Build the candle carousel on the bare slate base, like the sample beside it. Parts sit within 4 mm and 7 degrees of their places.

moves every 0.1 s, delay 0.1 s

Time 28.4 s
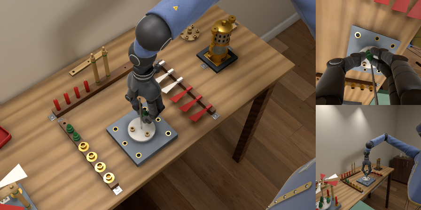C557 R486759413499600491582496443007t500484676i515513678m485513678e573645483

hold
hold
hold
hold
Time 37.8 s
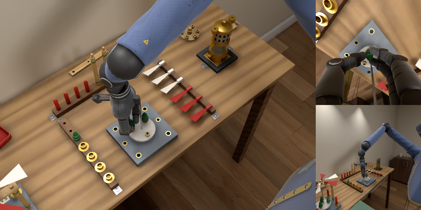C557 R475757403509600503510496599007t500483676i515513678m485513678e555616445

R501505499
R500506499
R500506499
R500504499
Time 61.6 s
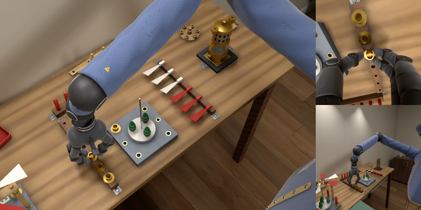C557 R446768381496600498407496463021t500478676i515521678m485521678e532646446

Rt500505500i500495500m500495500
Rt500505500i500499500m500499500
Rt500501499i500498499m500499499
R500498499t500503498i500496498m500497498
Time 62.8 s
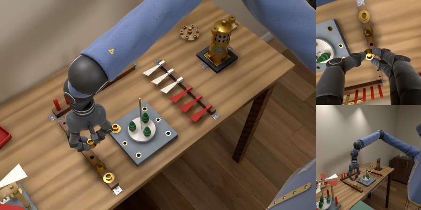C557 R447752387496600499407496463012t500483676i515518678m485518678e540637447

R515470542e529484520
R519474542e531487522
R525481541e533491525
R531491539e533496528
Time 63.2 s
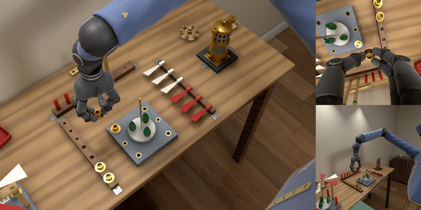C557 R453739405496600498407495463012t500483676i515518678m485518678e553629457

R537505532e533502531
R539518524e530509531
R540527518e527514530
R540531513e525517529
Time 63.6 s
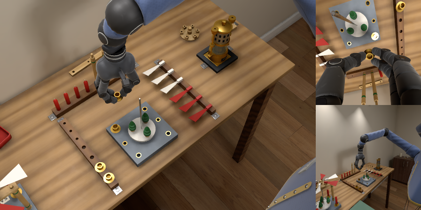C557 R468741420496600498407495463012t500483676i515518678m485518678e568629470

R538533510e521519527
R534535509e517520524
R521533506e508520517
R509529501500500500500e499518510
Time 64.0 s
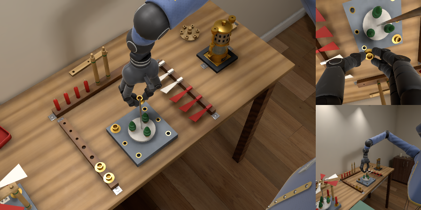C557 R484755426496600499407496463012t500483676i515518678m485518678e577636481

R501517498
hold
hold
R501498499
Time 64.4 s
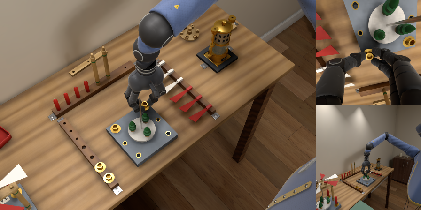C557 R486764427496600499407496463012t500483676i515518678m485518678e577641484

hold
hold
R499500500499500500500
R499501500
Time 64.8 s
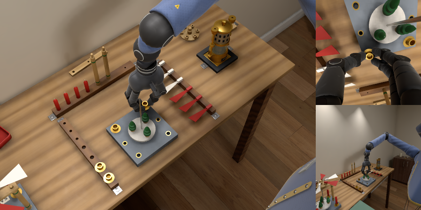C557 R486764427496600499407495463012t500483676i515518678m485518678e577641484

R500502500499500500500
R500502499
R500504499
R500505499
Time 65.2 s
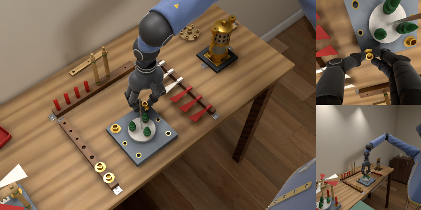C557 R486765427496600497407495463012t500483676i515518678m485518678e577642485

R500506499
R500506499
R500504498
hold
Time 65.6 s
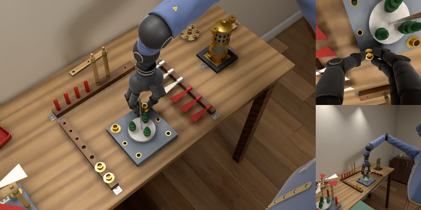C557 R486768427496600497407495463012t500483676i515518678m485518678e576644485

hold
Rt500502499i500497499m500497499
Rt500495500i500503499m500503499
Rt500487501i500510500m500510500
Rt500485501i500512500m500512500
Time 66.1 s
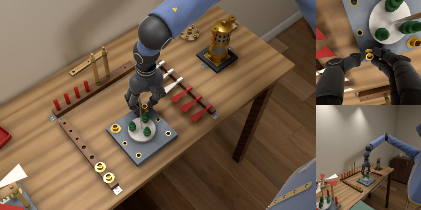C557 R486768427496600497407495463014t500482675i515519678m485519678e576644485

Rt500484501i500510500
Rt500491500
Rt500498500
Rm500501500
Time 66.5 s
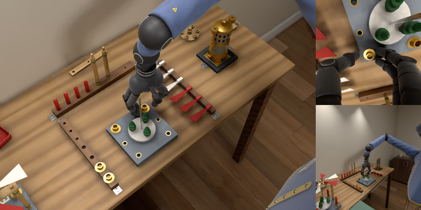C557 R486768427496600497407495463042t500466676i515530678m485530678e576644485

R500491499
R500478500
R500471512e514485500
R501476533e521489505
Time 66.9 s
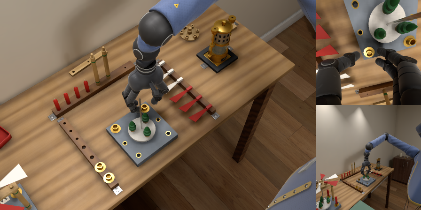C557 R486763428496600497407495463041t500467677i515531678m485531678e578642485

R492479530e511493502
R477476505e489491488
R465473478e470487476
R463475463e464488471
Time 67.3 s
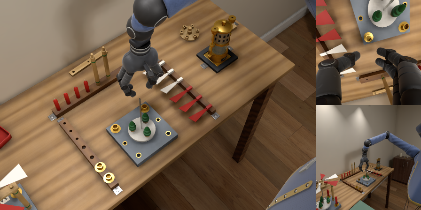C557 R480753435496600496407495463041t500467677i515531678m485531678e581637484

R465477459e464489470
R467479457501500500500
R469483455
R471489452e465498468
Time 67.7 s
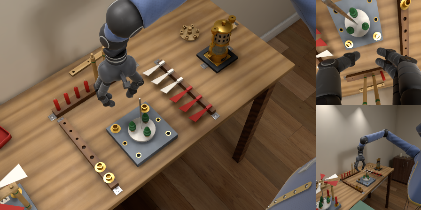C557 R465744418497600498407496463041t500467677i515531678m485531678e566631470

R475496450e466500468
R480503447e467504470
R486511447501500501500
R492519448
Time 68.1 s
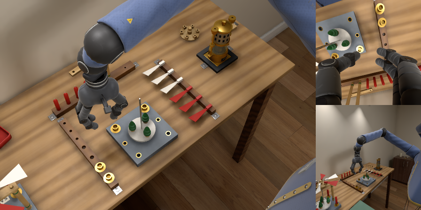C557 R455744396497600498407496463041t500467677i515531678m485531678e551631456

R496525450
R498528452e472518480
R499530461500500500500e476518483
R500531477e482520492
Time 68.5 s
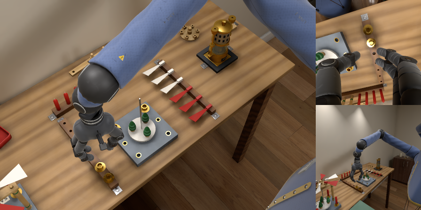C557 R453755375496600499407496463041t500467677i515531678m485531678e539637446

R500524492
R501511498
hold
hold
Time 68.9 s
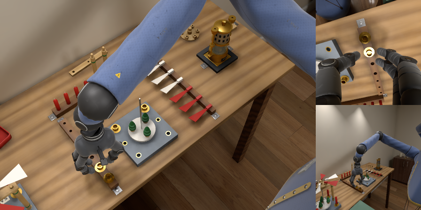C557 R453763372497600499407496463041t500467677i515531678m485531678e533642443

hold
hold
R499503499t500504500i500496500m500496500
R499507500t500505500m500495500
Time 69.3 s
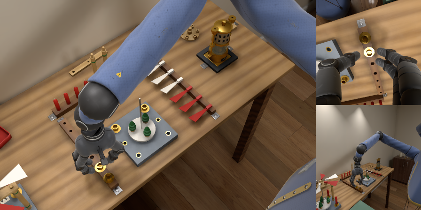C557 R453763372496600499407496463041t500467677i515531678m485531678e534642444

R500509500t500505500i500496500
R500508499t500505500i500496500m500495500
R501506498t500505500i500496500m500495500
R501504499t500505500i500496500m500495500
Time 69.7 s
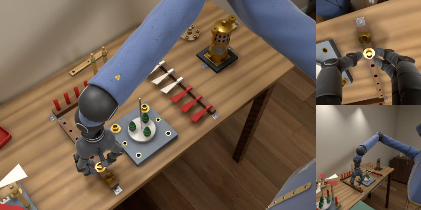C557 R453767372496600499407496463029t500474677i515526678m485525678e532645444

R500501499t500505500i500496500m500495500
Rt500505500i500496500m500495500
Rt500505500i500496500m500495500
Rt500505500i500496500m500495500
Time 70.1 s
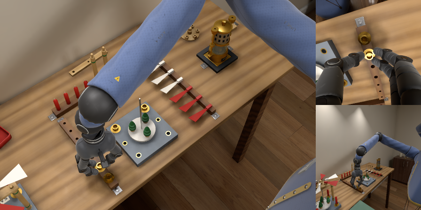C557 R453768372496600499407496463018t500480676i515521678m485519678e532646444

Rt500505500i500496500m500495500
Rt500499500i500496500m500500499
R501498499t500501499i500499500m500498499
R500493499t500504498i500498499m500496498
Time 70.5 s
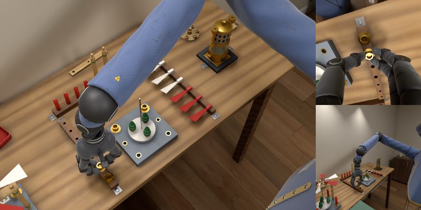C557 R453768372496600499407496463014t500482677i515518678m485518678e532646444

R500485499t500507498i500497499m500494499
R502477499500501500500e506487499
R506471500500502500500e510483501
R518467505500504500500e518482510
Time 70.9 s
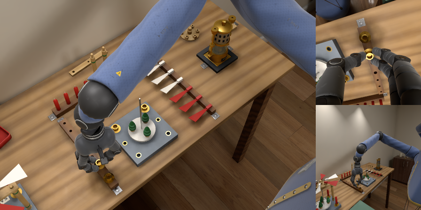C557 R454761372496600499407496464012t500484676i515519678m485518679e534642444

R533469510500506500500e527483521
R545478515500508500500e531488529
R550491517500508499500e530495532
R548509516500508499500e524506532
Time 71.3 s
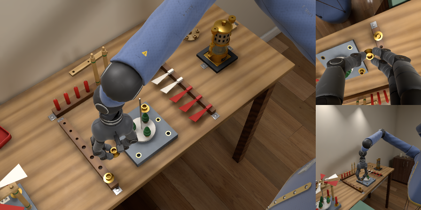C557 R468750378495600499404495473012t500484676i515519679m485518679e545635452

R542524513500508499500e516515528
R526531508500506499500
R511529502500503499500
R503518499
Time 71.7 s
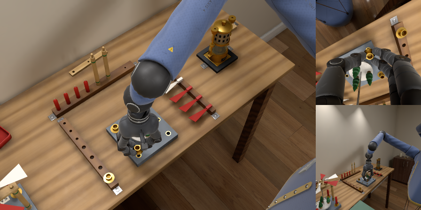C557 R483760383495600499402495482012t500484676i515519679m485518679e552639464

R501506498
hold
hold
hold
